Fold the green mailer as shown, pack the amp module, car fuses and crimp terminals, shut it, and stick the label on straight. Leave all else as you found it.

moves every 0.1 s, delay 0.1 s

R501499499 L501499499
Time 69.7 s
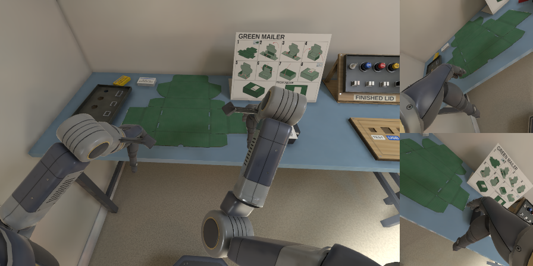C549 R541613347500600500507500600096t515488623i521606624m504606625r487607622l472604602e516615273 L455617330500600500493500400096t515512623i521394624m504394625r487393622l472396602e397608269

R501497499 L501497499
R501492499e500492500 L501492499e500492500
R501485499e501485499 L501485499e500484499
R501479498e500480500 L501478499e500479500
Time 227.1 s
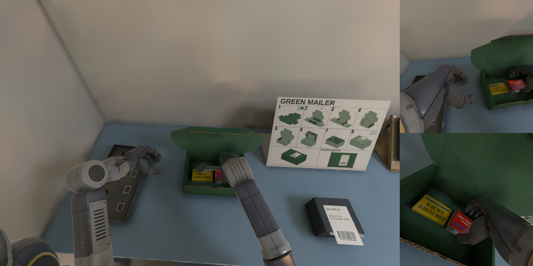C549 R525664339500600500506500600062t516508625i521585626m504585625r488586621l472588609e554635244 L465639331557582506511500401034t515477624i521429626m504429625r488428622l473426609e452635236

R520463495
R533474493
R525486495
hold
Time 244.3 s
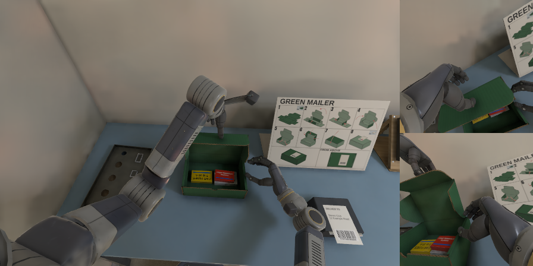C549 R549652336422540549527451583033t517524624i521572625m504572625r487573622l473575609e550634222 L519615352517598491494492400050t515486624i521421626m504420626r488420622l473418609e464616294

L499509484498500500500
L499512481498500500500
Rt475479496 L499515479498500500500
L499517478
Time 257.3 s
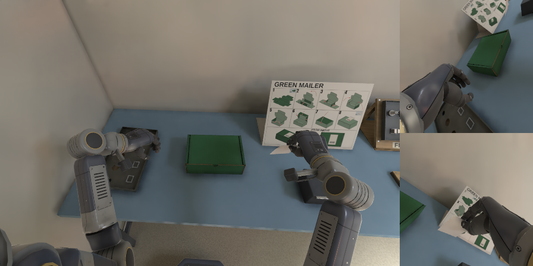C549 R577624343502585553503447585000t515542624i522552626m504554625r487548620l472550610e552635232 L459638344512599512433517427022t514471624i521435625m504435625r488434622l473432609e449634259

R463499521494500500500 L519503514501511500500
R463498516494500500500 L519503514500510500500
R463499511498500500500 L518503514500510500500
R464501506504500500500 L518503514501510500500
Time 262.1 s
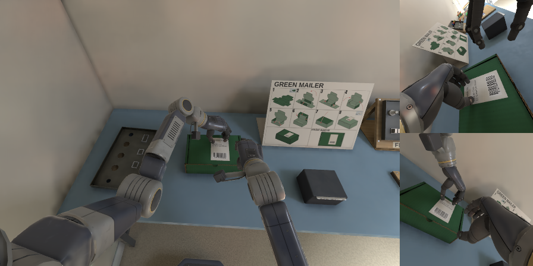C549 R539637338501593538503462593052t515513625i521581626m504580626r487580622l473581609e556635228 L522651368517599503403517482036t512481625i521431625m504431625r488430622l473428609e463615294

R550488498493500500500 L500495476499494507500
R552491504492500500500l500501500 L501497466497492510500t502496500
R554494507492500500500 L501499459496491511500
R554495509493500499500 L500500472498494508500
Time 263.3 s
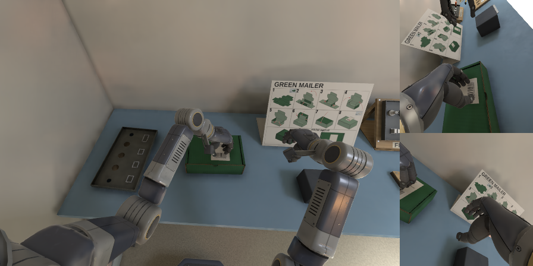C549 R579631342501598521503479598056t515511625i521582626m504582625r487583622l473585609e554634251 L522649352500600500405500469031t515476625i521431625m504431625r488430622l473428609e462624283

R498501500
hold
hold
hold
L500510496
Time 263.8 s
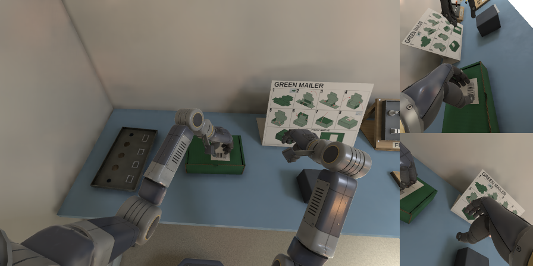C549 R579631342501598521503479598056t515511625i521582626m504582625r487583622l473585609e554635251 L522649352500600500405500468031t515476625i521431625m504431625r488430622l473428609e462624283

L500519494
L500515499
L500506507
L500503519
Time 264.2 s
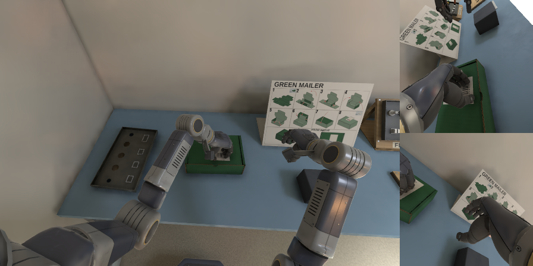C549 R579631342501598521503479598056t515511625i521582626m504582625r487583622l473585609e554635251 L522654351500600500405500468030t515476625i521431625m504431625r488430622l473428609e461625281

L500503530t498498499
L500503534t497498499
L499503533i500499500
L498503526t497499500m500498501
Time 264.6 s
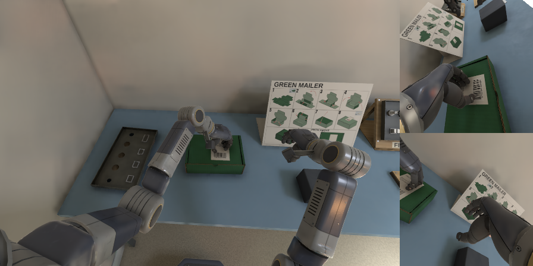C549 R579631342501598521503479598056t515511625i521582626m504582625r487583622l473585609e554635252 L523654362500600500405500469029t516476624i521432625m504432625r488430622l473428609e464619290

L497500518t497500500i500497501m500497501
L494489509
L488477502m500497501
L476469495t501501500i500501500m500500501
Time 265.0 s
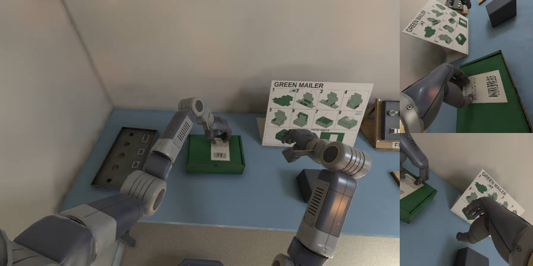C549 R579631342501598521503479598056t515511625i521582626m504582625r487583622l473585609e554634251 L522653370500600500405500469030t514475624i521430626m504430625r488430622l473428609e465613296

L463470489t502505501i500497500m500497500r500496500l500496500
L456475486500495500500t502513500i500488499m500489499r500488500l500490500
L454479486499490500500t501513500m500489499r500488500
L453482485499487500500t500509500i500492500l500492500
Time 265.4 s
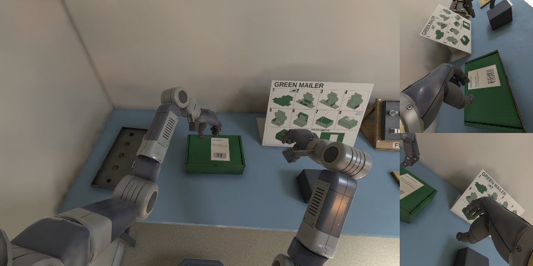C549 R579631342501598521503479598056t515511625i521582626m504582625r487583622l473585609e554635251 L508640367500600501406500465039t515480625i521426626m504426626r487425622l473424610e459617293

L452484484500484500500l500495500
L451488482500483500500t500501500
L454491482499484500500
L471495489499490500500
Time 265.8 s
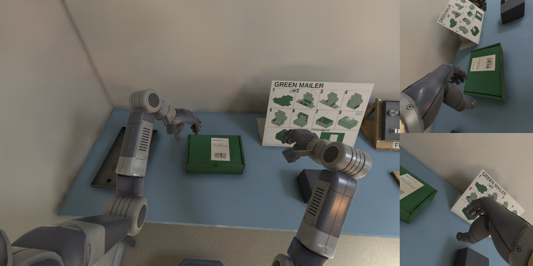C549 R579631342501598521503479598056t515511625i521582626m504582625r487583622l473585609e554634251 L487634360501600501416501445056t515489625i521418626m504418625r487417622l473415610e452624285

L490499496
hold
hold
hold
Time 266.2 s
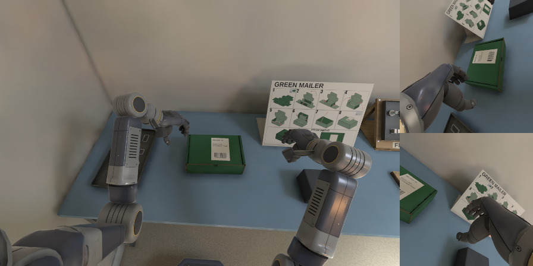C549 R579631342501598521503479598056t515511625i521582626m504582625r487583622l473585609e554635251 L480633357501600500422501438056t515489624i521418626m504418625r487417622l473415610e451626282

hold
hold
hold
hold
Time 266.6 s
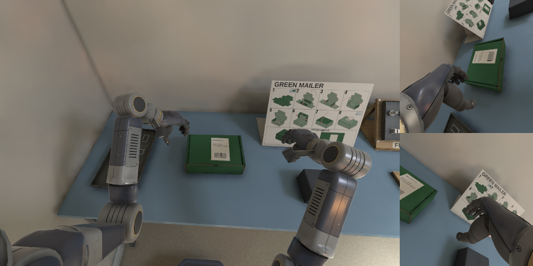C549 R579631342501598521503479598056t515511625i521582626m504582625r487583622l473585609e554635251 L480633357500600500421500438056t515489624i521418626m504418625r487417622l473415610e451626282

hold
hold
L499499499
hold
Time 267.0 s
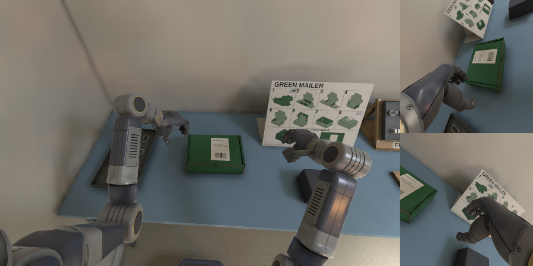C549 R579631342501598521503479598056t515511625i521582626m504582625r487583622l473585609e554634251 L480633357500600500421500438056t515489624i521418626m504418625r487417622l473415610e451626282

hold
hold
hold
hold
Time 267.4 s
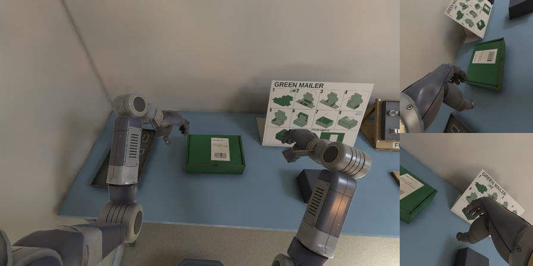C549 R579631342501598521503479598056t515511625i521582626m504582625r487583622l473585609e554635251 L480633357500600500421500438056t515489624i521418626m504418625r487417622l473415610e451626282

done
